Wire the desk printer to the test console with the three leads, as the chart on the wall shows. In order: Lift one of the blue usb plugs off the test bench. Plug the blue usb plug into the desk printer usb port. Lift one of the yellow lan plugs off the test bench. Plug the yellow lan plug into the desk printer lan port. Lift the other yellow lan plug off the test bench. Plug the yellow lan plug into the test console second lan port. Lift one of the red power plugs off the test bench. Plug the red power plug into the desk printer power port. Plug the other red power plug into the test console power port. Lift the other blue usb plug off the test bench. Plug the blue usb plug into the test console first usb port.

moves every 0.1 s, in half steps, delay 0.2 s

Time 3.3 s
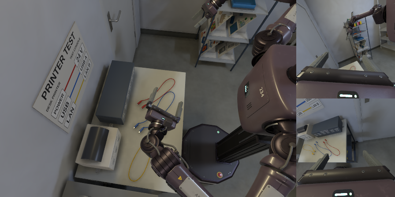C562 R565678471435573481506530595110e678626444 L519658339532507594585542468110e563658224

hold
R494502483502498500460 L500504492500496498460
R487510468502494500460 L497510488499492494460
R474520448504490501460 L494518483495484489460
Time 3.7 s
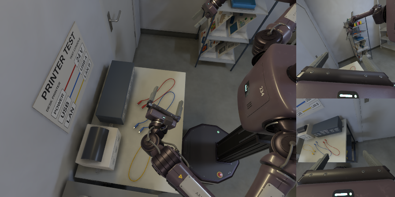C562 R566678471435573481506530595110e678626444 L520658340532507595585542468110e563658224

R463528428504486501500 L490524476492478483500
R457530417506484501460 L490530472492474481460
R454532412506484501460 L489532470492472481460
R454534412506484501460e455516537 L489532470493472479460
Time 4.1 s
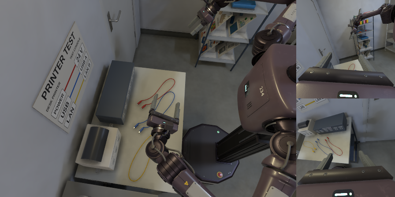C562 R558683458437574477497528596077e676627447 L518663336519509598593531479080e568658220

R454536412506482501460e450520542 L487534470493472479464
R454536414506482501470e438520543 L488534472491472479500
R454536414506484501500 L490534472491472479500
R454534414506484501500 L489534470492472481500
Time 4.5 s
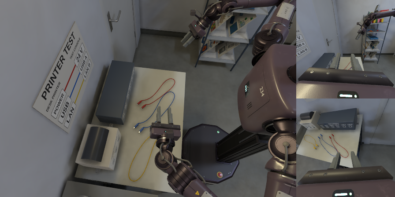C562 R549690441439575473486523596033e667630454 L515669330502512599598517496033e578656214

R454532412506482501500 L489534468492472481500
R454534412506482501500 L489534468491474479500
R454536414506484501500 L489536470491472479500
R454534416506484501500 L489536470492472481500
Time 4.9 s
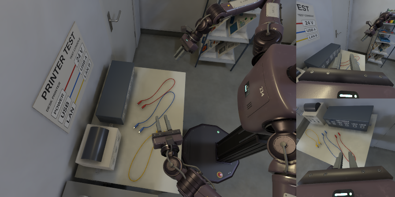C562 R537700420444576468472518594017e649635463 L511678323481522596598500519026e586651210

R456534415506482501500 L491536467491472479500
R454534414506482501500 L491534467491472479500
R454534414508484500500e388550486 L491534467492472481500
R456534414506484501500e392542475 L491534469492474481500
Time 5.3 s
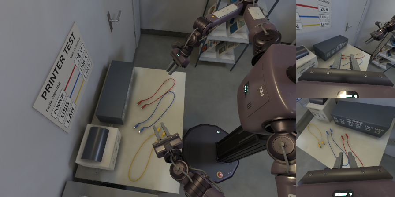C562 R526708401448578465459514590017e627646467 L508686316466532588591487540026e591646208

R454534414506484501500e396538468 L493536467491474479500
R454536416506482501500 L493536467491472479500
R454534416506482501500 L493536467491472479500
R456534415506484501500 L493536467491472479500
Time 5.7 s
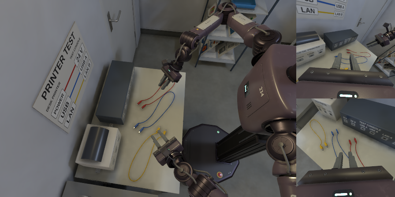C562 R515716381453580463448509585017e603656462 L506694309454543577578477559026e594643208

R454534416506484501500 L493536469489472480500
R454534416506484501500 L495534468489472480500
R454534416507484503500 L495534468492472481500
R455534418507482503500 L495532468492474481500
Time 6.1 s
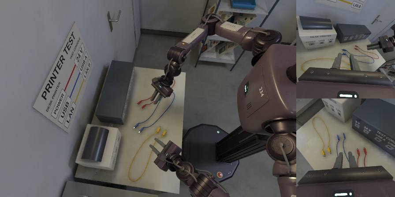C562 R504724362458582461437505578017e583663450 L504703302447556563559471576026e594642207

R457534419506482501500 L496530472492476481500
R459536427504486501500 L498522480495482487500
R466542438504488501500 L499514488496490493500
R476548458 L503504497497496497500
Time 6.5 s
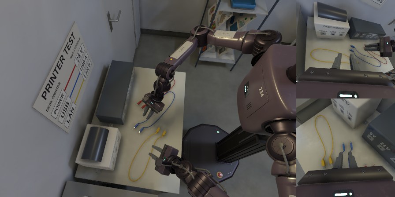C562 R494733343463584460427501568017e567666432 L502710295445567549539469587026e592645208

R485550477500498500500
R492540492
R498524498 L502498502
R500510500
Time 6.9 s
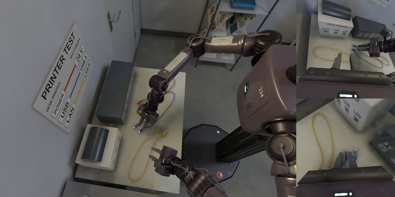C562 R488743334465585460424500565017e562670419 L502711294445569547535469588026e591646208

R502502502
hold
hold
hold
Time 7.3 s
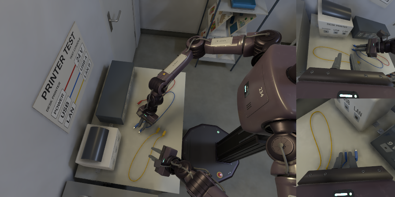C562 R488746334465584459424500565017e562671417 L502711294445569547535469588026e591646208

hold
R503498503 L505498503
R505496505 L505496505
R505496503
R502498502
hold
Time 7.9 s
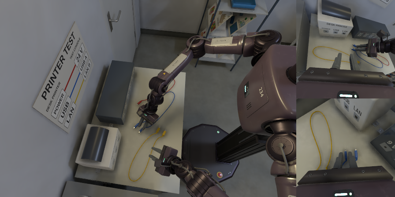C562 R488746335465584459424500565017e562671418 L502711294445569547535469588026e591646208

hold
R500504498
R497510495498498502500
R496520491
R493526487
